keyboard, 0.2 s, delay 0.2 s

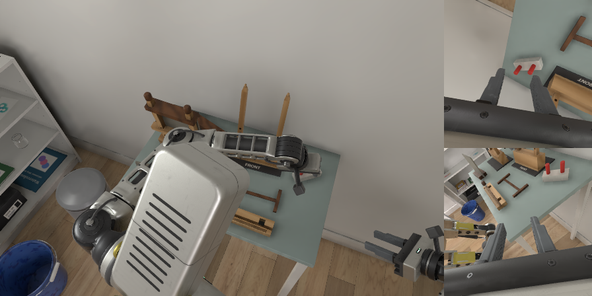R 397 823 296, -64 49 59, 73 16 66, 40. L 245 806 504, 43 87 23, -88 34 32, 42. Base. Camera 1006, -1 80 59, 100 1 0

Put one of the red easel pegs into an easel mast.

L> d1 f21 w18 i5 e6 j2
